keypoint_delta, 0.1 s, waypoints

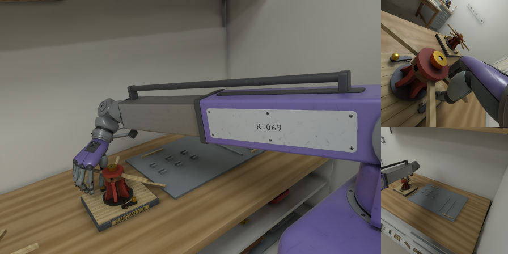R -313 437 675, -13 99 -9, -34 -13 -93, 34, tips 15 19 124, 21 68 123, 4 68 123, -12 68 120, -28 71 108. Base. Camera 498, -3 37 93, 100 7 0

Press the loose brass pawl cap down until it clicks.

R500478508505503513495498487t496486499i500500500m500499500r500500500l500500500 B500500500
